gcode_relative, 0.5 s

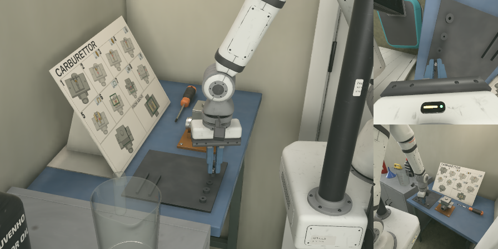R 87 384 27, 0 0 -100, -13 99 0, 8. Base. Camera -892 428 699, 87 2 -49, 3 -100 2

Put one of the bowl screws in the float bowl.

G91 G1 X0.7 Y0.7 Z14.1 A0.0 B0.0 C0.0 S0.0
